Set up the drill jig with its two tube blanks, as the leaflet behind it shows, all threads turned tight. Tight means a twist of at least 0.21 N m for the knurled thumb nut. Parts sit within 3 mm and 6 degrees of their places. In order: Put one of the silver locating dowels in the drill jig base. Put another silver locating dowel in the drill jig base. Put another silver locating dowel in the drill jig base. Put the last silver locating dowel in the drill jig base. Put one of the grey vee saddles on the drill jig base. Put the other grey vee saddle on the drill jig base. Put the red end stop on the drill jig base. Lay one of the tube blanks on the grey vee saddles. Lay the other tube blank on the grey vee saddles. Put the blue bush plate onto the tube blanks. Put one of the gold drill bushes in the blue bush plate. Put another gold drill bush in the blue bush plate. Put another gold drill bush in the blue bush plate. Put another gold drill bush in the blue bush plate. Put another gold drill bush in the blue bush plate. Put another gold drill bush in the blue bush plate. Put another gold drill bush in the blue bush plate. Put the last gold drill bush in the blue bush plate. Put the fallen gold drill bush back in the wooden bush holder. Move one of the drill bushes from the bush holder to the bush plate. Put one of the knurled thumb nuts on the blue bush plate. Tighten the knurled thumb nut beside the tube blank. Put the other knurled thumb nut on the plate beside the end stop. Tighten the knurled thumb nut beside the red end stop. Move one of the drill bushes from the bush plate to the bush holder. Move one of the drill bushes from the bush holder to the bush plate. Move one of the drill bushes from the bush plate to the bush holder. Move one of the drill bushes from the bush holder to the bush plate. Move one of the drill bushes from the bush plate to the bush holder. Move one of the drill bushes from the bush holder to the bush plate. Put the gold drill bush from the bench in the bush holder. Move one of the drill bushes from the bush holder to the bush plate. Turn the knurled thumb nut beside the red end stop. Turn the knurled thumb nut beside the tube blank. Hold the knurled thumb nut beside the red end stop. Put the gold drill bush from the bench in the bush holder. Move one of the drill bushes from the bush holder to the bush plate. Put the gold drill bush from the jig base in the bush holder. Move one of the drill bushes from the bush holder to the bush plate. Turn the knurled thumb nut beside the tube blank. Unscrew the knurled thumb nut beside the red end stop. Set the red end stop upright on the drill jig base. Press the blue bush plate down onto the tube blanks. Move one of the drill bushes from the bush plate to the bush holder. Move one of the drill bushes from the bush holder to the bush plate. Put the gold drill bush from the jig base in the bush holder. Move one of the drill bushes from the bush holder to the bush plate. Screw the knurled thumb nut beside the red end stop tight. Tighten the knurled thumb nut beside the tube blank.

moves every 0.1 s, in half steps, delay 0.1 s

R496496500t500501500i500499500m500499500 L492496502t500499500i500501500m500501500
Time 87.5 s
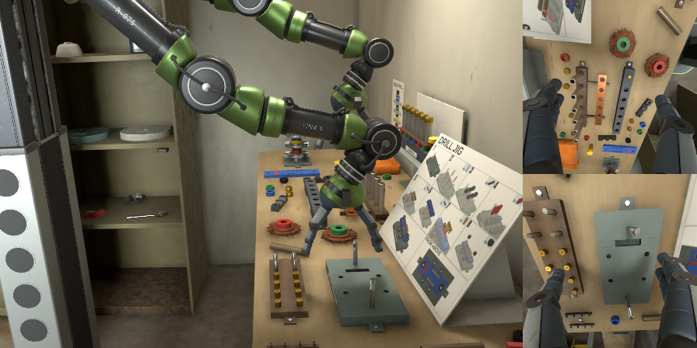C517 R538610479500600500600500502126t500425646i512574647m488574647e474524478 L555574560499600500400499498126t500575645i512426647m488426647e495480573

R504500503499492494500t500509500i500491500m500491500 L501498513502494495500t500495500i500505500m500505500
R515504508499478485500t500512500i500488500m500488500 L515502533505484491500t500495500i500505500m500505500
R521506517500458476500t500511499i500489499m500489499 L536508567509466482500t500495500i500505500m500505500
R523506525499438470500t500510499i500490499m500490499 L552512601515448475500t500497500i500502500m500502500
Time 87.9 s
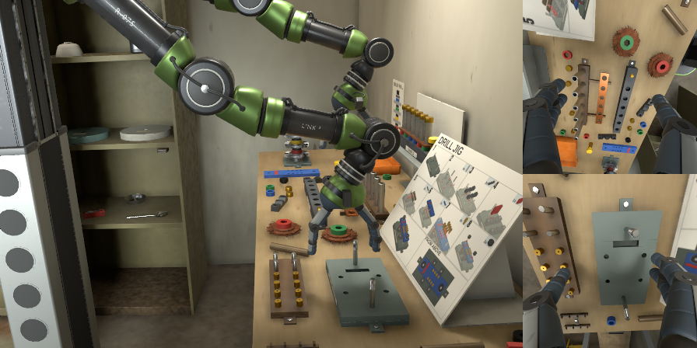C517 R539610480504600500600496508111t500435646i512563647m488563647e473524478 L557575562502600501400502493122t500570646i512431647m488431647e495480573

R510502526497430475500t500511500i500489500m500489500 L555514618516440473500t500491502i500506501m500506501e482562561
R497498526496434482500t500512500i500488500m500488500 L545510614514444473500t500498500i500502500m500502500e480574556
R485494520494444492500t500512500i500488500m500488500 L533506602512450479500t500493501i500506501m500506501e477560550
R479494517494450496500t500512500i500488500m500488500 L525502590511454481500t500502500i500499500m500499500e487530544
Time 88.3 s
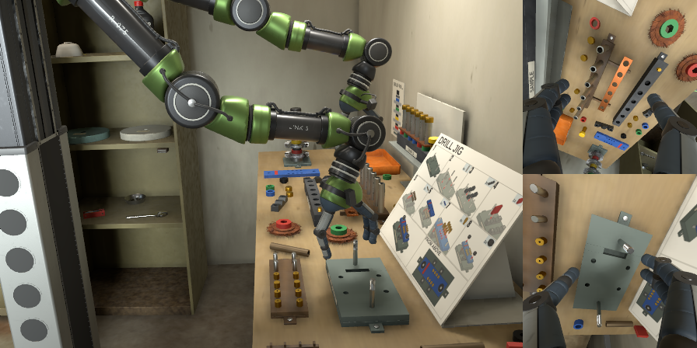C517 R542611484516599503590484541084t500449645i512550647m488550647e465531481 L566577579513599511407516466112t500564647i512436647m488436647e493489581

R470494516494444501500t500512500i500488500m500488500 L525502599512448479500t500503499i500498499m500498499e493522545
R454492520491430504500t500512500i500488500m500488500 L526502625513434476500i500498499m500498499e489524556
R434490524489418510500t500512500i500488500m500488500 L521502653514420473500
R415488527487410515500t500512500i500488500m500488500 L513500673513410472500
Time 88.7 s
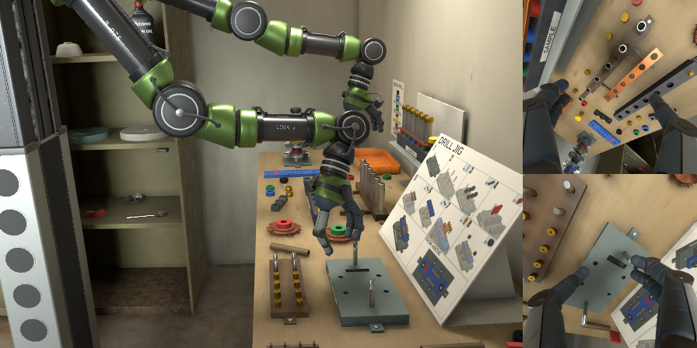C517 R537610486514599504572487568055t500464646i512535647m488535647e458535484 L571578595519596522424528442114t500566646i512435647m488435647e491495589

R405488529489408519500t500512500i500488500m500488500 L498500682511404473500
R403490528491406518500t500512500i500488500m500488500 L485498684508400474500
R413492526493406514500t500508498i500494499m500494499 L473498681506396475500
R426496526495404509500t500503500i500497500m500497500 L460498678501394475500
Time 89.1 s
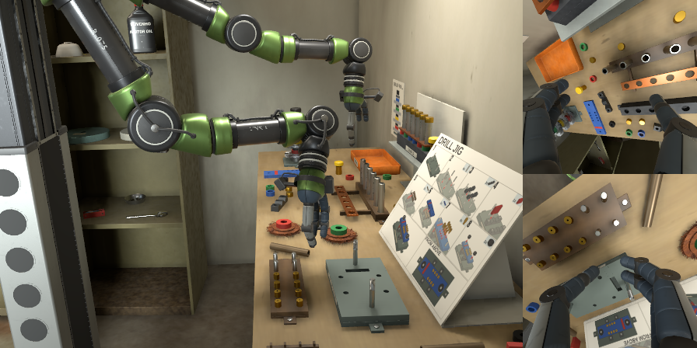C517 R523609491504600503533496594026t500478646i512521647m488521647e445543485 L572578624516592537466540415114t500567646i512435647m488435647e486503600

R439500526498404505500t500506498i500495499m500495499 L447500673498390477500
R447504529501402502500t500515494i500488496m500488496 L434500670495388476500
R451506527501402502500t500502500i500498500m500498500 L425502664492386477500
R452508529503402501500t500506499i500494499m500494499 L417502656487386477500
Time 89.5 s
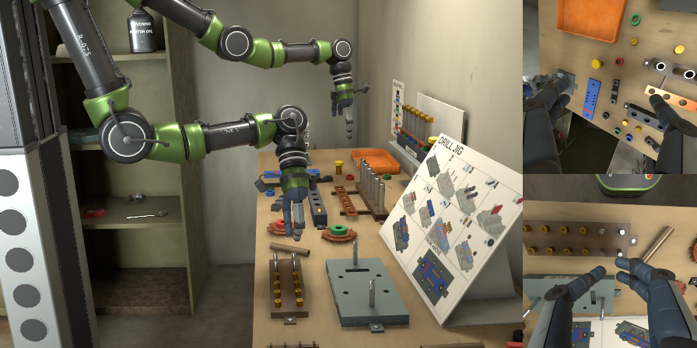C517 R514609496499600503482497598007t500489642i512513644m488513644e430548484 L565578651504591542523540411115t500567646i512435647m488435647e479509612

R453510527503404501500t500492504i500505502m500505502 L410502646482386475500
R455516526503406501500 L407504637477386475500
R462520522502412499500 L405506627475386474500
R470524516500422500500 L406506619472388473500
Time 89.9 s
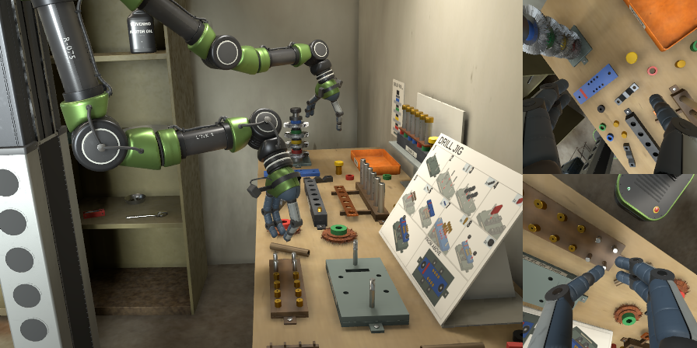C517 R507611500497600503436496577017t500483645i512517646m488517646e418550481 L552579674492595531575526439115t500567646i512435647m488435647e469516622

R480526509500436500500 L408506610470392474500
R486528504500454500500 L414504600470398474500
R494522501502472499500 L427502585471412476500
L440500566476430478500
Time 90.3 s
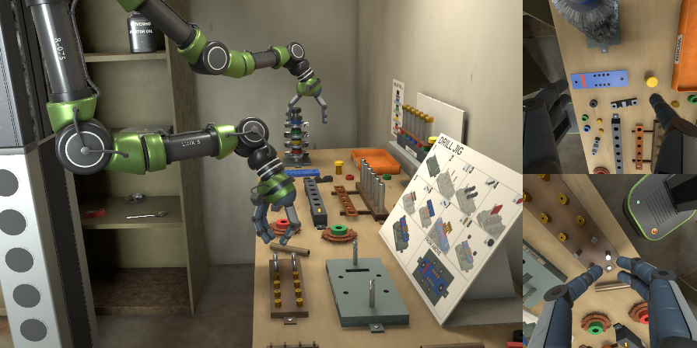C517 R504615502496600502414495551019t500481646i512518646m488518646e412551478 L538581691493599510599508488115t500567646i512435647m488435647e459520631

L459500544483452484500
L475498523491472491500
R496502497
hold
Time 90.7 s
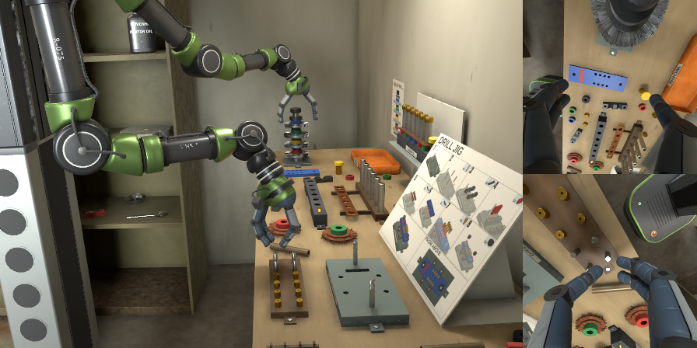C517 R504616503496600502412495548019t500481646i512518646m488518646e411551478 L532581698500600500599500514115t500567646i512435647m488435647e453522634

hold
hold
R499498498
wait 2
R498498496 L496496495
L496494495
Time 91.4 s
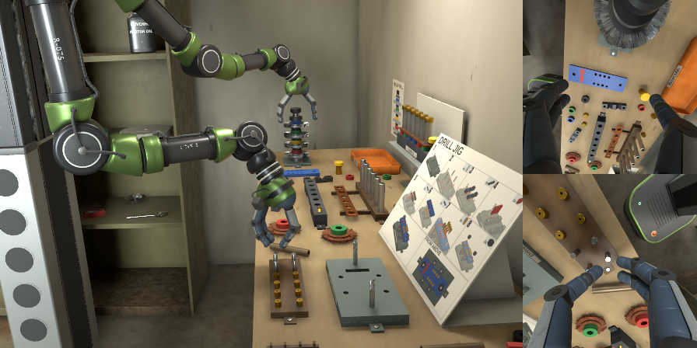C517 R504616502496600502412495548019t500481646i512518646m488518646e411551478 L532581698500600500599500515115t500567646i512435647m488435647e453522634

R498498496500498500500
hold
L496498497
R497498499500500500500 L496498497
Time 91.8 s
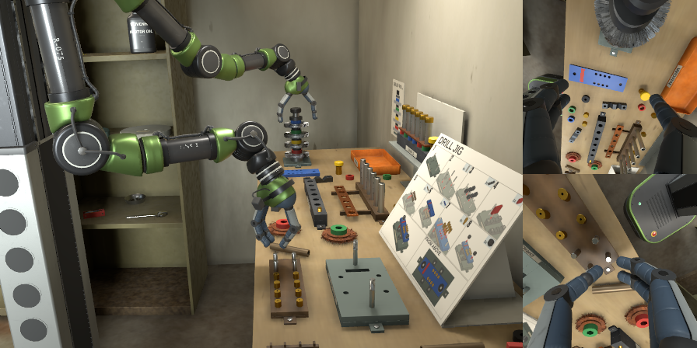C517 R504616502496600502412495548019t500481646i512518646m488518646e410551478 L532581698500600500599500515115t500567646i512435647m488435647e453522634

hold
hold
R498506496
R498516496
R498524496
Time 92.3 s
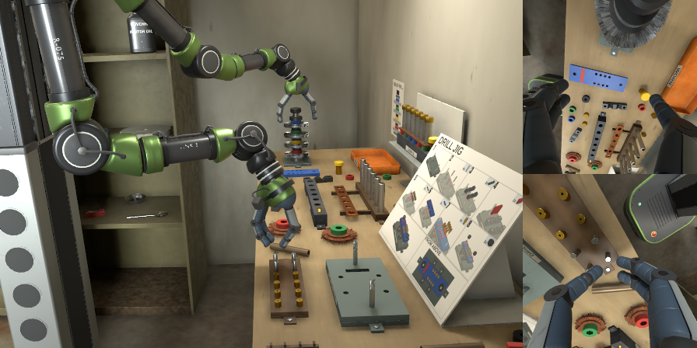C517 R504616502496600502412495548019t500481646i512518646m488518646e410551478 L532581698500600500599500515115t500567646i512435647m488435647e453523634

R499528498
R499530498
R497530499
R497524499
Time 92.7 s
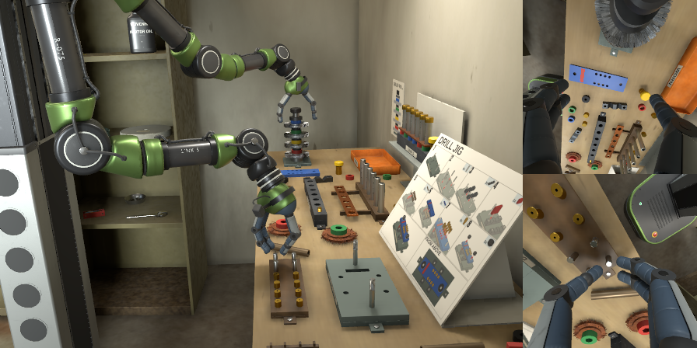C517 R504620502496600502412495548019t500481646i512518646m488518646e411551478 L532581698500600500599500515115t500567646i512435647m488435647e453523634

hold
hold
hold
hold
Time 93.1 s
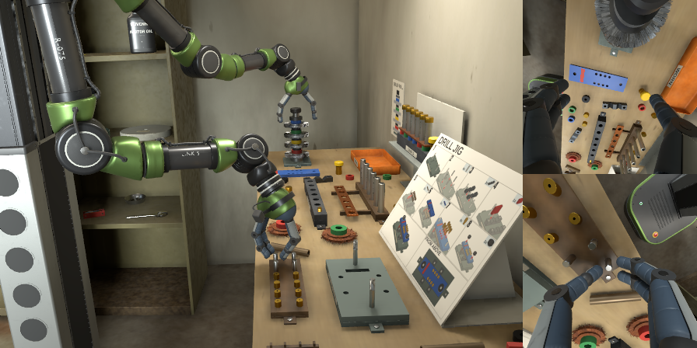C517 R504623502496600502412495548019t500481646i512518646m488518646e411551478 L532581698500600500599500515115t500567646i512435647m488435647e453523634

Rt500503500i500498501m500498501
Rt500505500i500496501m500496501
Rt500506500i500495500m500495500
Rt500506500i500494500m500494500
Rt500506500i500494500m500494500
Rt500506500i500494500m500494500
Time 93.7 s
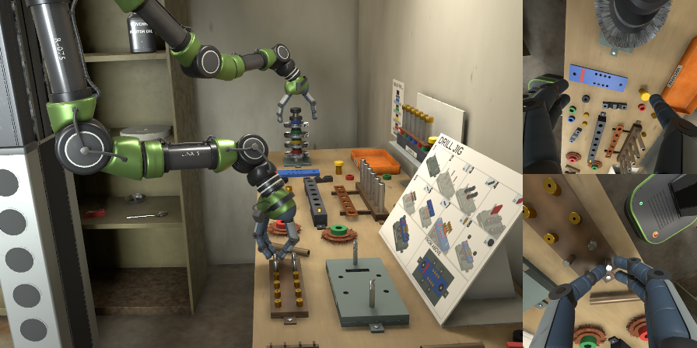C517 R504623502496600502412495548008t500487646i512513647m488513647e411551478 L532581698500600500599500515115t500567646i512435647m488435647e453523634

Rt500501500i500499500m500494500
Rt500502499i500497499m500498499
Rt500505497i500494497m500497498
Rt500508497i500492497m500497498
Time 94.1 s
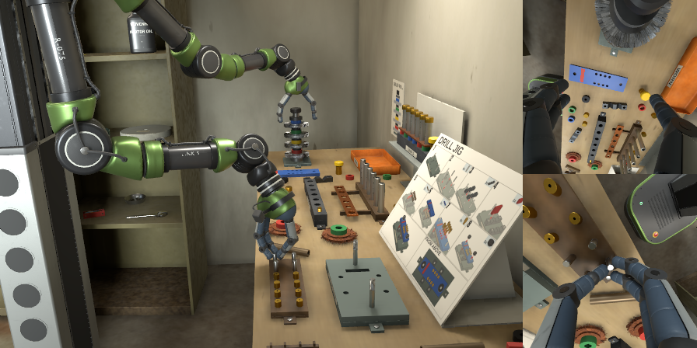C517 R504623502496600502412495548002t500490646i512511648m488507647e411551478 L532581698500600500599500515115t500567646i512435647m488435647e453523634

R499498498t500507497
R501482497
R505460496i500492497
R529440486499500498500
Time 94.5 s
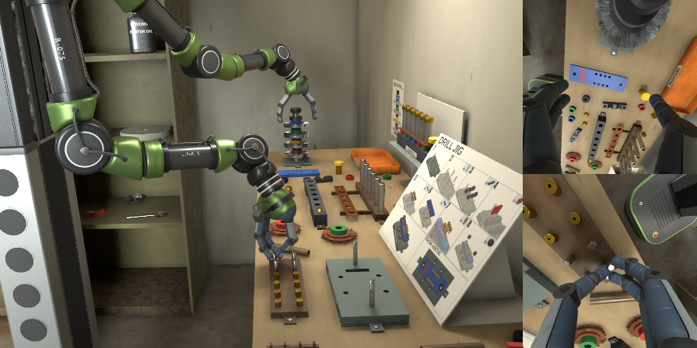C517 R504623502496600502412495548000t500492645i512511648m488504645e411551478 L532581698500600500599500515115t500567646i512435647m488435647e453523634

R556428474498500496500
R590426462497500493500
R612428452496500491500
R626438447496500491500
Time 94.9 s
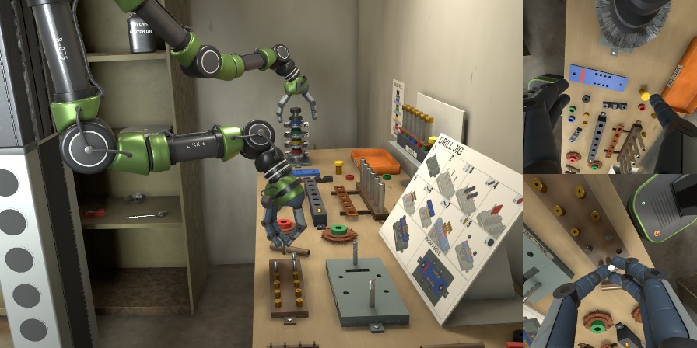C517 R511613499497600501412497548000t500492645i512511648m488504645e415550479 L532581698500600500599500515115t500567646i512435647m488435647e453523634

R632446442494500492500
R638458441494500492500
R639472439495500489500
R636496441495500489500
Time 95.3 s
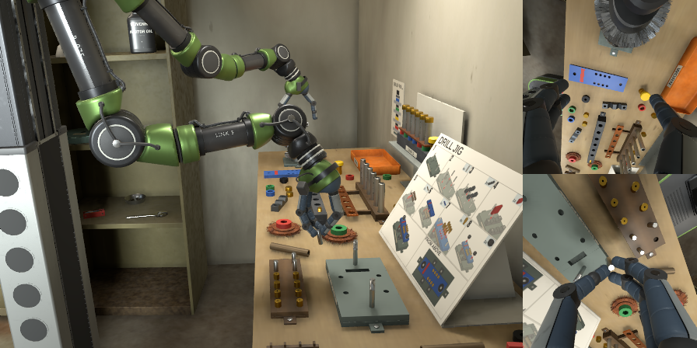C517 R531605491501600499412502548000t500492645i512511648m488504645e430548481 L532581698500600500599500515115t500567646i512435647m488435647e453523634

R627522445495500489500
R603548456496500491500
R573568468497500493500
R542572480497500493500
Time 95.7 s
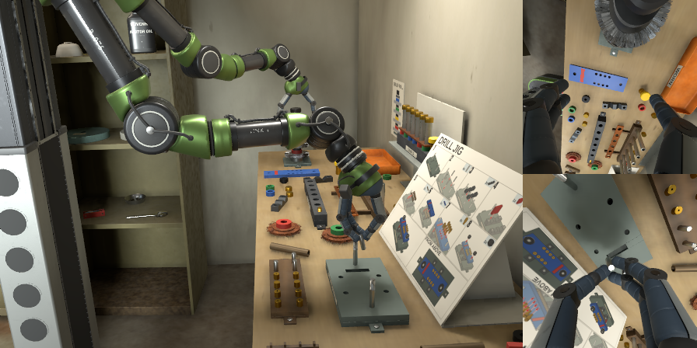C517 R551607483506600496412507548000t500492645i512511648m488504645e447542482 L532581698500600500599500515115t500567646i512435647m488435647e452523634

R517564490
R505542496
R499522498
hold
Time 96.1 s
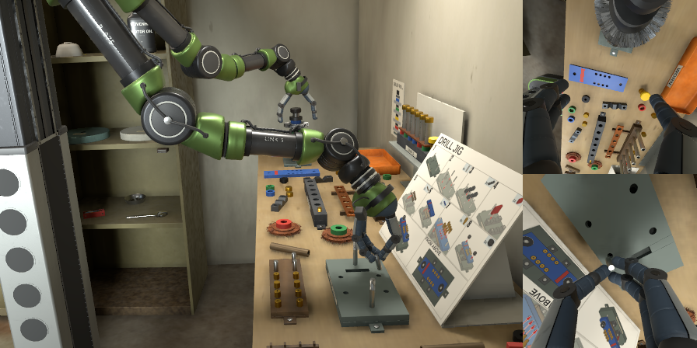C517 R557617480509599495413510548000t500492645i512511648m488504645e454539482 L532581698500600500599500515115t500567646i512435647m488435647e452523634

R497502499
hold
Rt500504498i500491496
hold
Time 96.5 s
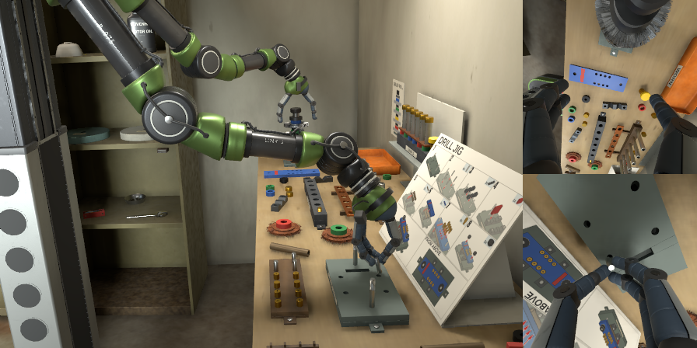C517 R557618480509599495413511547000t500492645i512511648m488504645e454538482 L532581698500600500599500515115t500567646i512435647m488435647e452523634

hold
hold
hold
hold
R498500496502500510500
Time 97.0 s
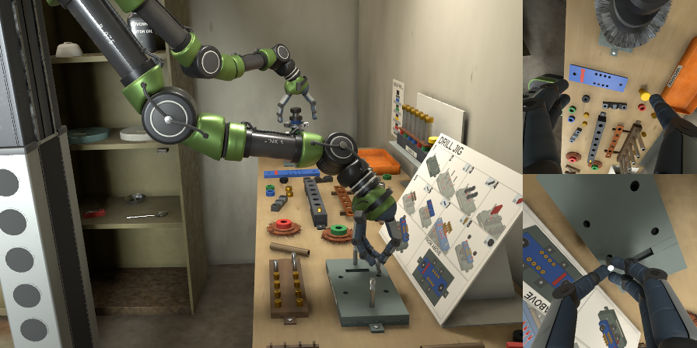C517 R557618480509599495413511547000t500491645i512510647m488504645e454538482 L532581698500600500599500515115t500567646i512435647m488435647e452523634

R500502496504500518500
R503506496504500518500
R501510497
R496508497
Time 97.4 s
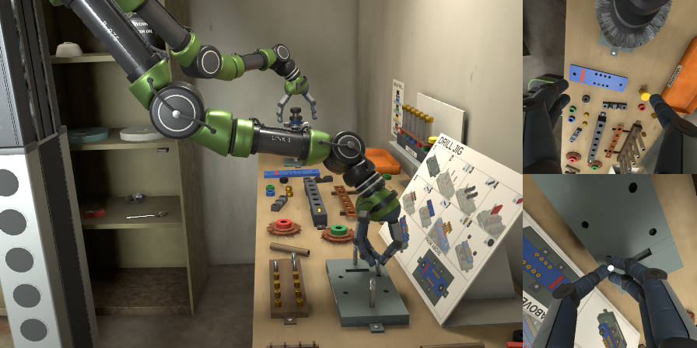C517 R557619480502600496412503548000t500491645i512510647m488504645e458536482 L532581698500600500599500515115t500567646i512435647m488435647e452523634

R493506499502500504500
R498502496504500509500
R502502495510500517500
R507502492513500523500
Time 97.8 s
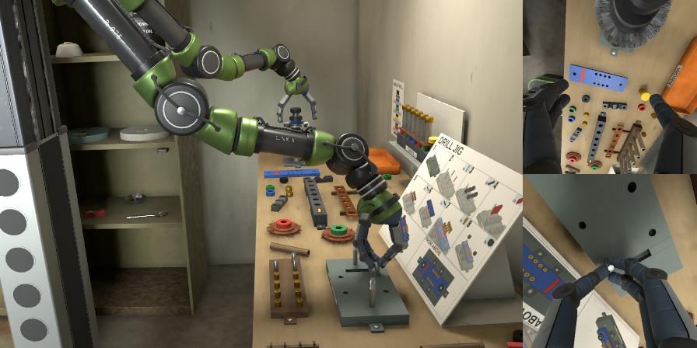C517 R557620480498600497412500548000t500491645i512510647m488504645e460534482 L532581698500600500599500515115t500567646i512435647m488435647e452523634

R507502492513500523500
hold
hold
R496496497502500504500
